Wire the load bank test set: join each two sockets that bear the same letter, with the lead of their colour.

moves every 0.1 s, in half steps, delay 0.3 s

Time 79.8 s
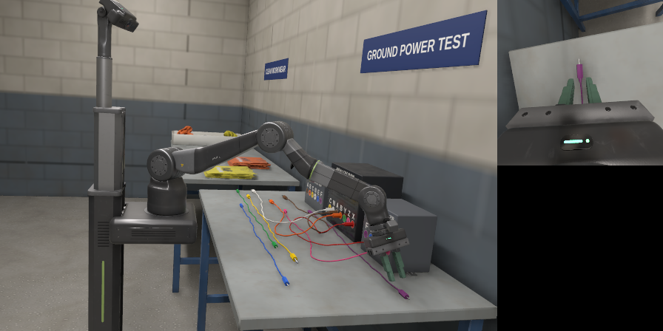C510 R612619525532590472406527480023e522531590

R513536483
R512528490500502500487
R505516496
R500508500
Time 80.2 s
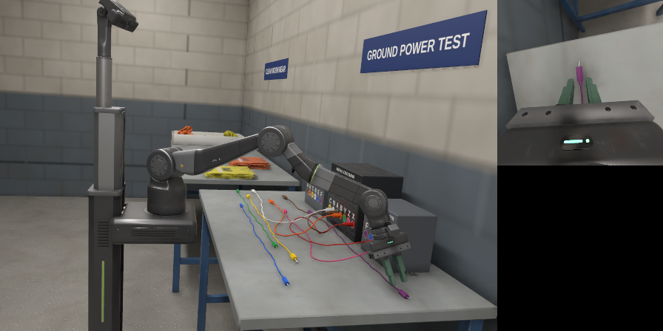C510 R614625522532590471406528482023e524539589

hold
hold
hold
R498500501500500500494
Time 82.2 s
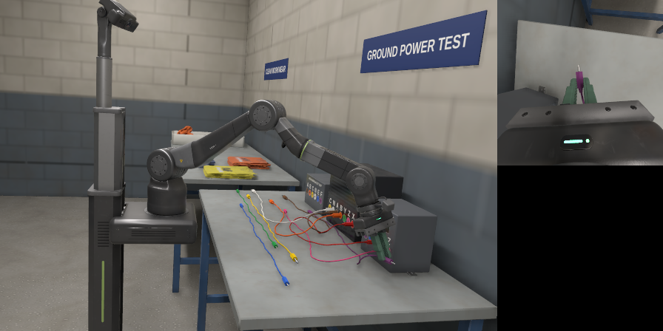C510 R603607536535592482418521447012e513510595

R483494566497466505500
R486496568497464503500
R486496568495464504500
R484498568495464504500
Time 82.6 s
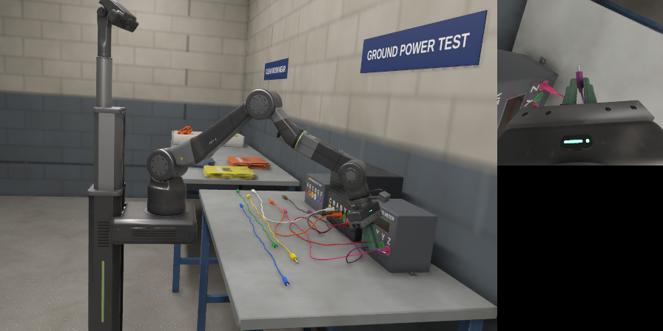C510 R599605551536593489437515424012e510503600

R484498568495464504500
R483498566494464502500
R486498568494464502500
R486498568494464502500
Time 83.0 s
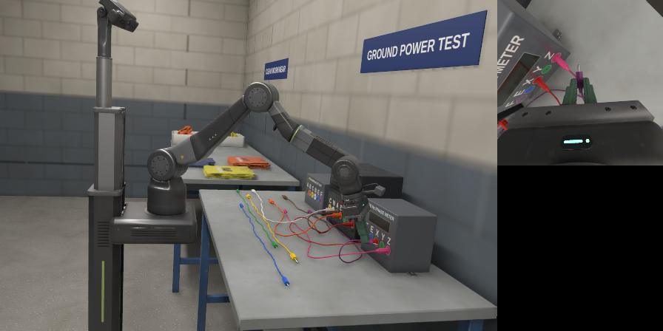C510 R597605564535593495457512411012e508498606

R486500568494464502500
R488502569494464500500
R491506570494464500500
R495508571494464500500
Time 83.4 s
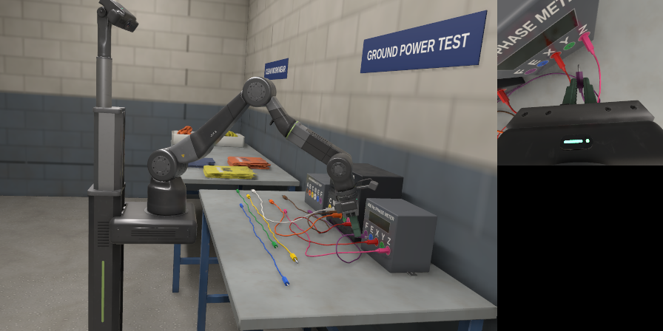C510 R594605580535594501486506401012e507494612

R505516568496468499500
R516522564496476499500
R525528545498486501500
R527526525500494500500
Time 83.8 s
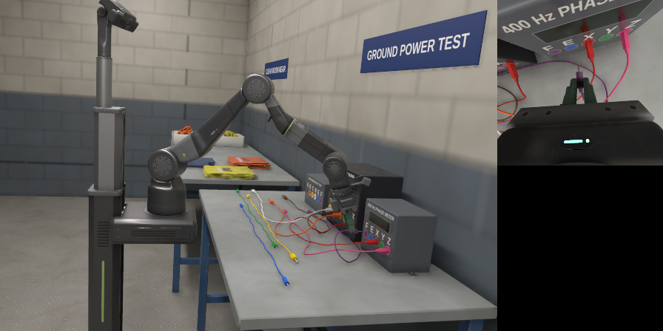C510 R594608595534594505512501401012e507494619

R518514509
hold
hold
hold
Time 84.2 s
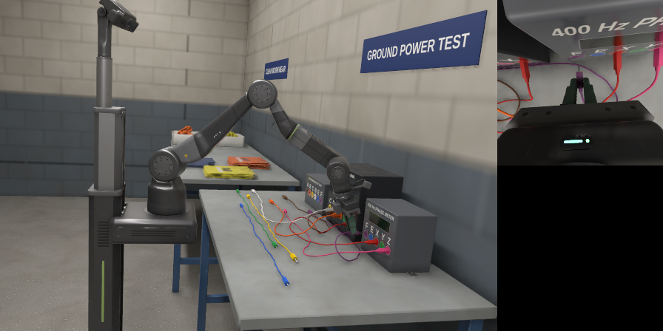C510 R599613601533594507519501402012e512499621

R506498500
R515498501497500499500
R521498506
R523498507
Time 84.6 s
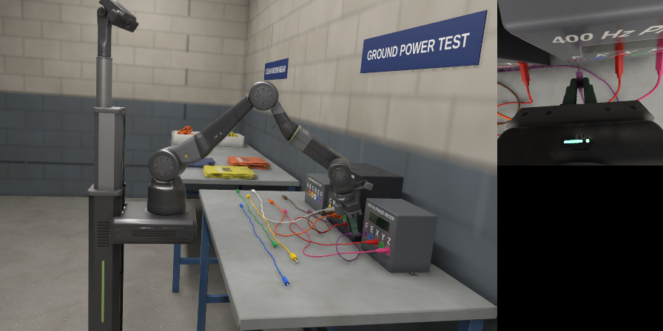C510 R600613601533594507518501402012e512499621

R527498506
R530498507
R527498506
hold
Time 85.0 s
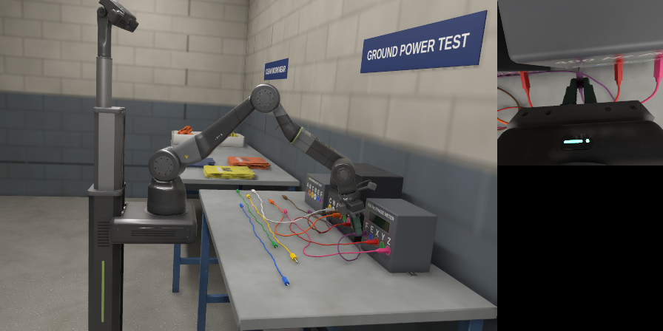C510 R604613602533594506518500402012e514502622

hold
R509498501
R500498500
R496496501
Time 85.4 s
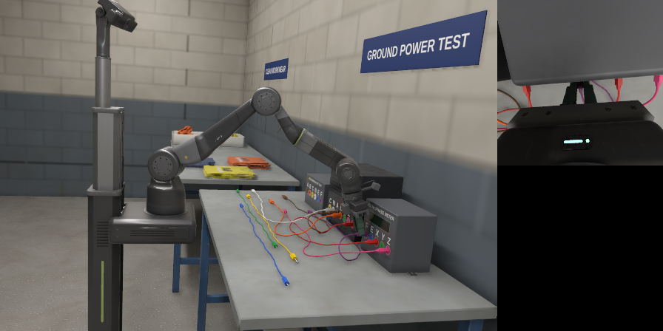C510 R605613602531595506519500402012e515503622

R496496501501500496510
hold
hold
hold
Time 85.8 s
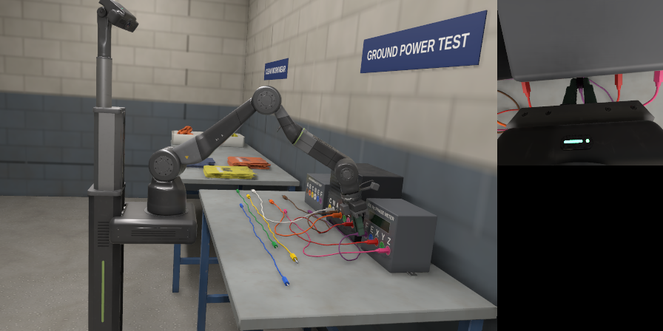C510 R605613602533594506518499402012e515502622

hold
hold
hold
hold
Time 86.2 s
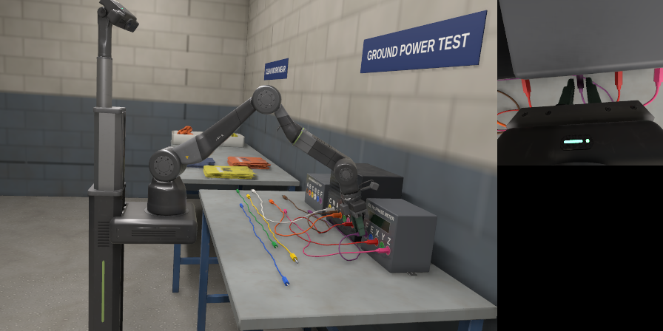C510 R605613602534594506518500402022e514501622

R487476498
R472452498500498500500
R449444512500492500500
R430456531500486500500
R431474560500476500500
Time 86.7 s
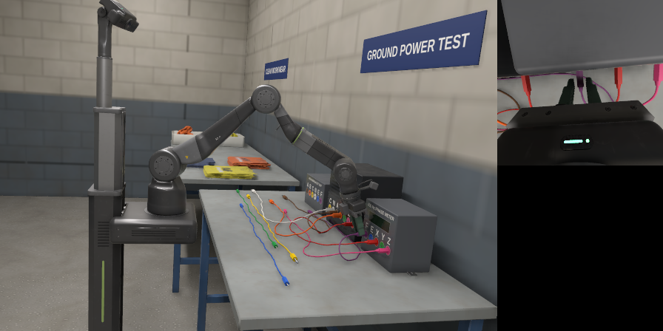C510 R603610602534594506519500402022e511497622

R441488584500468500500
R449498596501464502500
R451500596501462502500
R455500594500462500500
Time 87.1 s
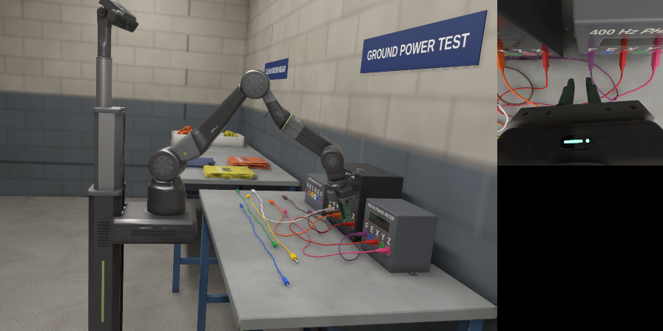C510 R589602613533594512535499406022e501487627

R455502594500462500500
R455502594500462500500
R455502594500462500500
R457502594500462500500
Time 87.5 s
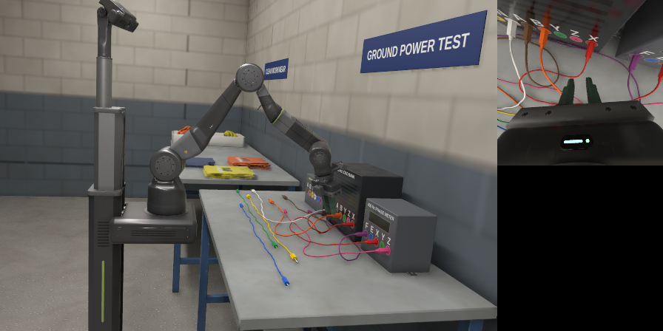C510 R579602634528594520560499420022e496483635

R455502594503462501500
R455502594503462501500
R455502594500462500500
R455502594500462500500
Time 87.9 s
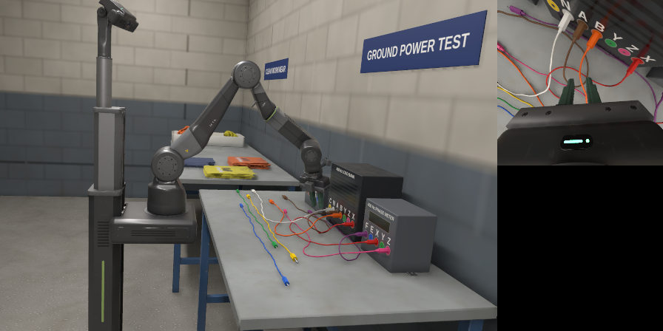C510 R572603652522594526578499437022e493481643

R456502592500462500500
R455506590500462500500
R456510592501462502500
R458518591503462501500
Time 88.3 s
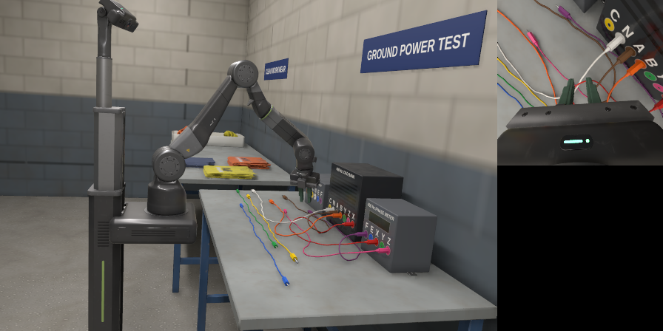C510 R561604675512594532594499465022e490480652

R461528588502466499500
R466542578500472500500
R473552565500480500500
R485552545502490499500
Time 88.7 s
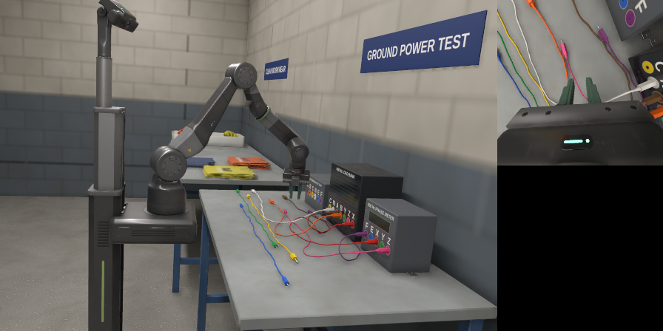C510 R554607693504594534599500490022e490483662

R493544523502496499500
R498526507
hold
hold
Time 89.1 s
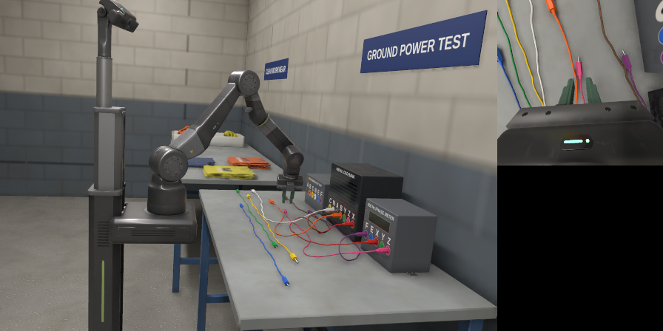C510 R549619706499594534600500502022e494490670

hold
hold
hold
hold
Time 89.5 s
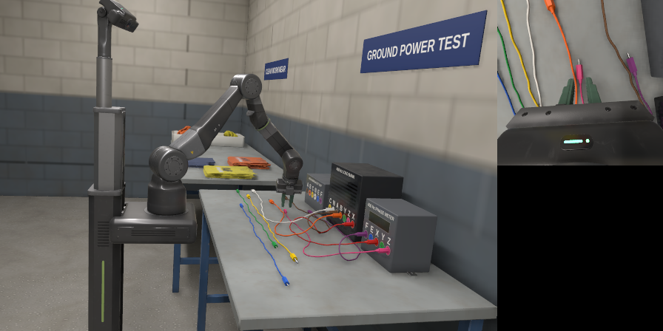C510 R550620706500594534600500502022e495491670

hold
R499498498
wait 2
R498514507500500500497
R496530514499500503497
R497534516
R497528511500500500500
R497516503
hold
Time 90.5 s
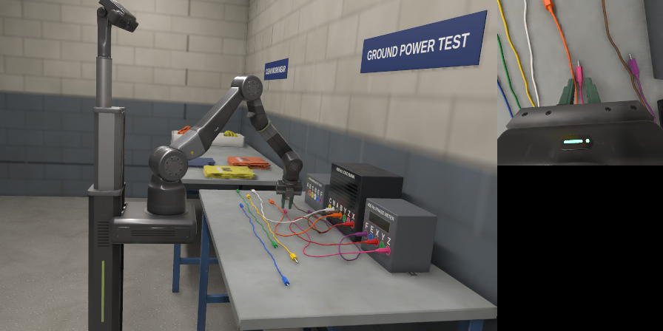C510 R549625709498594534600501502019e497495673

hold
R499500498500500500481
hold
hold
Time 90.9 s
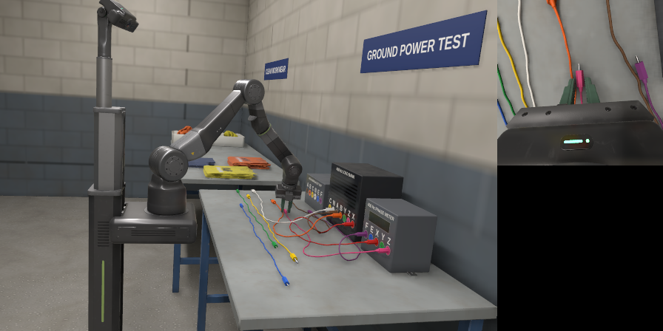C510 R549628710499594534600500502019e498496674

hold
hold
hold
hold
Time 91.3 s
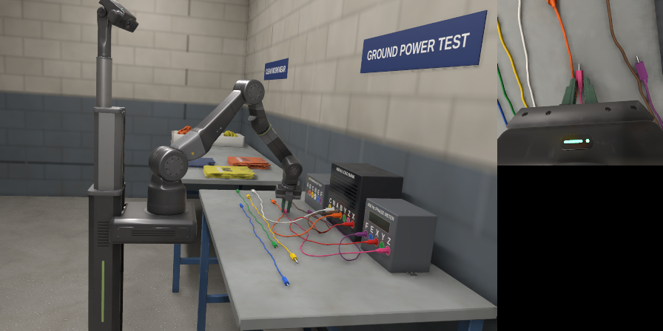C510 R549628710498594534600501502014e498496674

hold
R501476491
R501450483499502498500
R502424479500510500500
R503412476500520500500
R514426464500528500500
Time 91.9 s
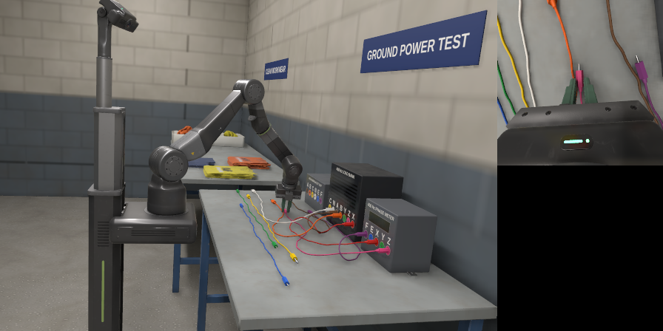C510 R550624709499594534600500502014e496493672

R521452449500534500500
R529472438500536500500
R531480433500536500500
R531488431500536500500
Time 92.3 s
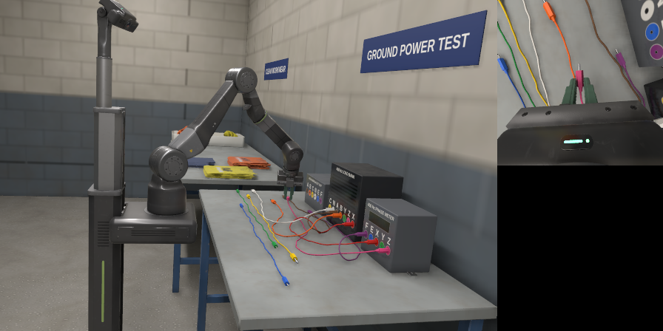C510 R552609702505594534599500486014e489483664

R531492433499536498500
R531494433499536498500
R532496431500536500500
R532498431500536500500
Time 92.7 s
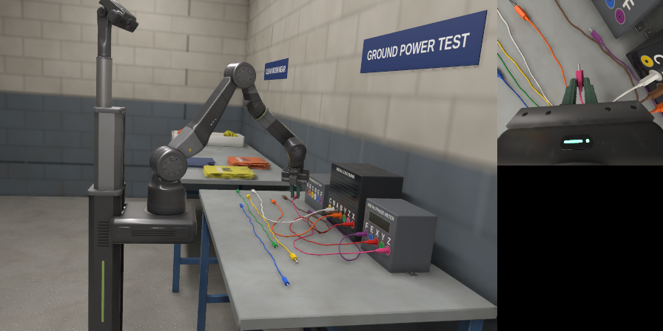C510 R559605686515594531590500456014e488481657

R531500431499536498500
R531500431499536498500
R533498433500536500500
R533498433500536500500
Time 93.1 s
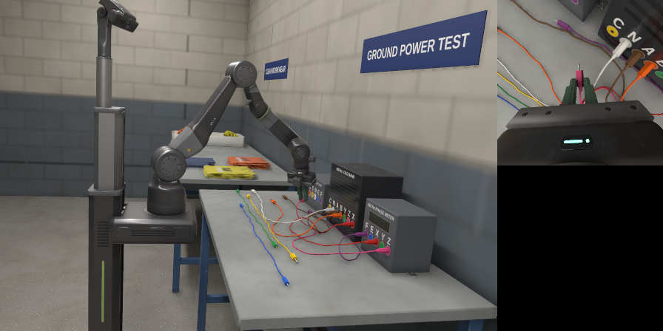C510 R565605673521594527577500436014e490480652

R533500433499536498500
R533502433499536498500
R536504434500536500500
R539506437500534500500
